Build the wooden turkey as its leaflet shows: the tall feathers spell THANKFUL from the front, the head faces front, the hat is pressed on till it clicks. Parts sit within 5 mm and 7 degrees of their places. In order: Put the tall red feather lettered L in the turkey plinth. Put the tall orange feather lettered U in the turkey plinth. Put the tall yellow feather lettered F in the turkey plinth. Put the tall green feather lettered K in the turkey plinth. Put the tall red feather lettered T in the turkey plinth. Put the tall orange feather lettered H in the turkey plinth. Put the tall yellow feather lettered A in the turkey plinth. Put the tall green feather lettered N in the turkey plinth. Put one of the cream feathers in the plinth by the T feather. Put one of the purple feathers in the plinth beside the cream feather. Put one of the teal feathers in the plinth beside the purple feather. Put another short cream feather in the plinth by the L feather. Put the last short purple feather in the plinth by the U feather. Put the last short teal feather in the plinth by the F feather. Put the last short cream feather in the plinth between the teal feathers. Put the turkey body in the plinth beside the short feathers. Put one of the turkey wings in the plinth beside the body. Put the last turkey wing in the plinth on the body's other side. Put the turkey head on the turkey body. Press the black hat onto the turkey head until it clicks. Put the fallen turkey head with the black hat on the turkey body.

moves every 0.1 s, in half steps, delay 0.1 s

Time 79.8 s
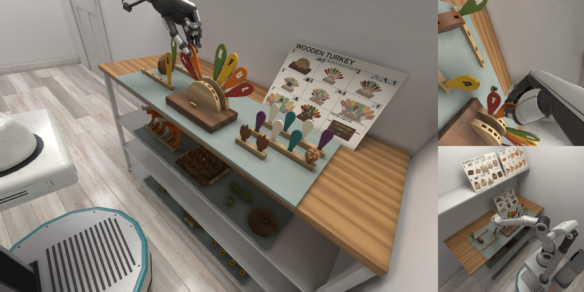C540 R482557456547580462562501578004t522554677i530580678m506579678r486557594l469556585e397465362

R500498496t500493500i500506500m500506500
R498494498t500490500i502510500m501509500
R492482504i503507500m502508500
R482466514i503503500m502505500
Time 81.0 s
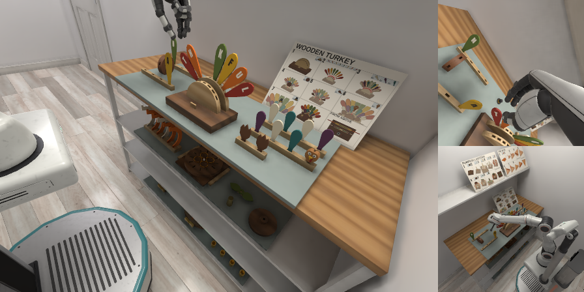C540 R467546466528594480563497578024t521543677i534589678m509589678r486557594l469556585e394463355

R474512506528502528500
R474516506526502526500
R476520504524502524500
R480528504520502520500
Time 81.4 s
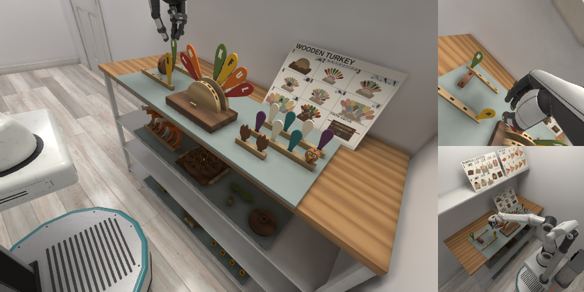C540 R460550469510599498564495577024t521544677i534589678m509590678r486557594l469556585e393462351

R490534500514500514500
R494534498508500508500
R498520498
R500506498
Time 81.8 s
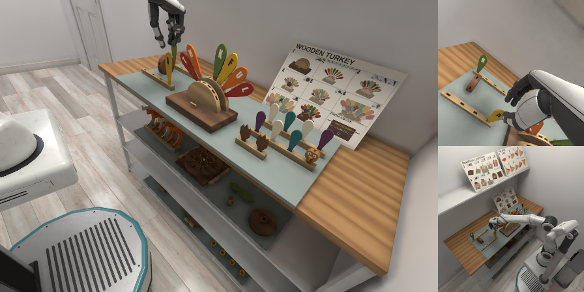C540 R458556470504600504565494576024t521543677i534589678m509590678r486557594l469556585e394462350

hold
hold
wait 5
R498516496
R498534496
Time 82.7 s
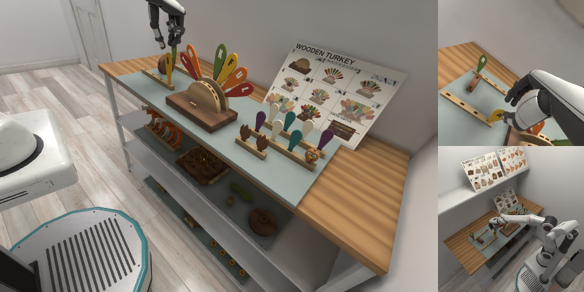C540 R458557470504600505565494576024t521543677i534589678m509590678r486557594l469556585e394462351

R500548498
R500550498
R500546496
R500534498
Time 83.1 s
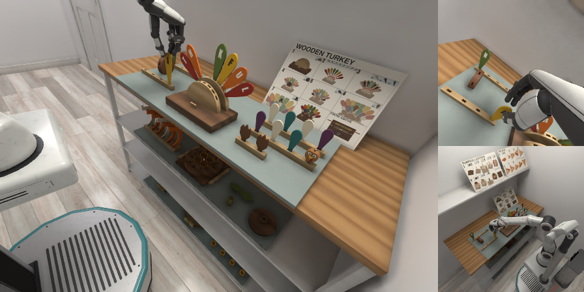C540 R458566470503600504565495576024t521544677i534589678m509590678r486557594l469556585e395463354

R500518498
hold
R500496496
hold
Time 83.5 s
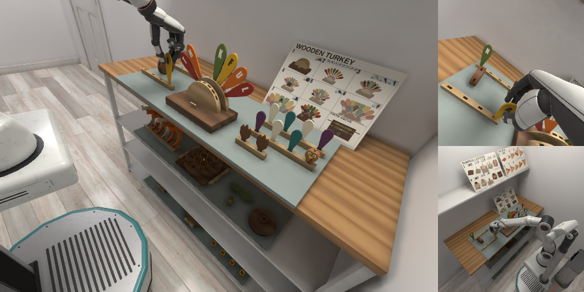C540 R458571470503600505565494576024t521544677i534589678m509590678r486557594l469556585e396464355

R500498498t501509500i497495500m498495500
Rt501510500m498495501
Rt501511500m498495501
Rt501509499i499495500m498495500
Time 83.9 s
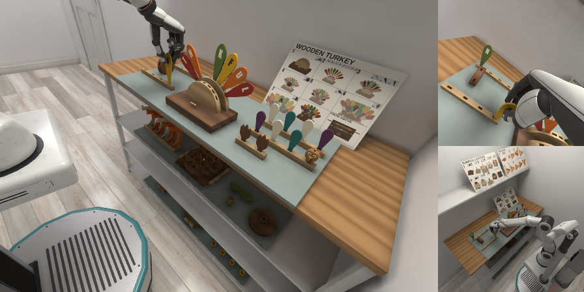C540 R458571470504600505565494576014t522550677i531586678m507586678r486557594l469556585e396463355

Ri499495500m499493499
Ri499495500m500494499
Rt500503499i499494499m500494499
Rt500505498i500493498m500493498
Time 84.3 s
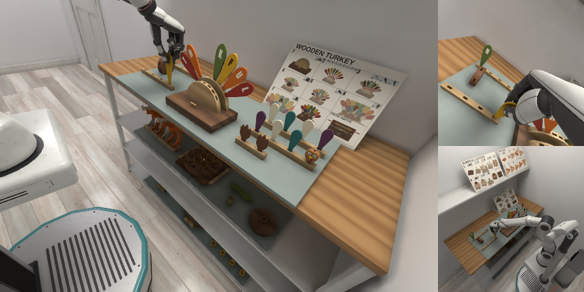C540 R458571470504600505565494576003t523556677i530581678m506580679r486557594l469556585e396463355

Rt499507497i500491497m500492497
Rt499509497i500490497m501492497
Rt499512496i499489496m501494496
Rt499516495m501495497
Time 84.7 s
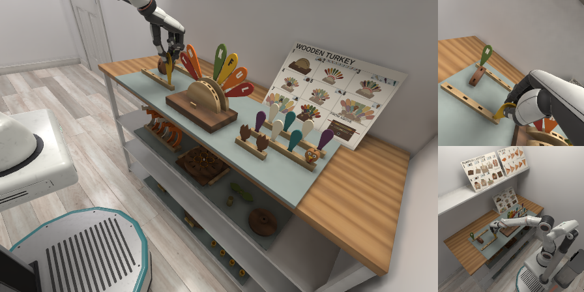C540 R458571470504600505565494576001t522554677i530578678m505576678r486557594l469556585e396463355

hold
R500496496
R500482496
R500466498
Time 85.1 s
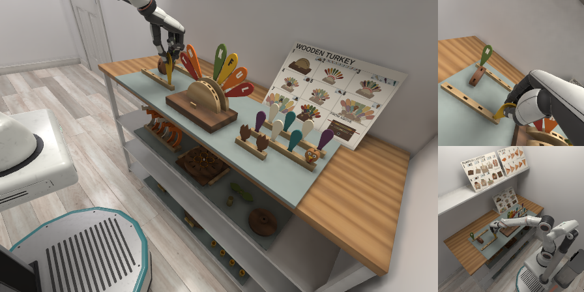C540 R458571470504600505565494576001t522555677i530577678m506577678r486557594l469556585e396463355

R504454500
R510450502
R532450514496500498500
R554450526494500494500
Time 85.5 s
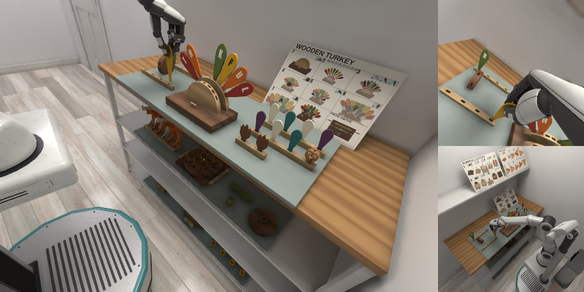C540 R459562471504600505565494576001t522555677i530577678m506577678r486557594l469556585e395463353

R574456536492500492500
R582460534492500490500
R584454520490500486500
R580444500486500482500
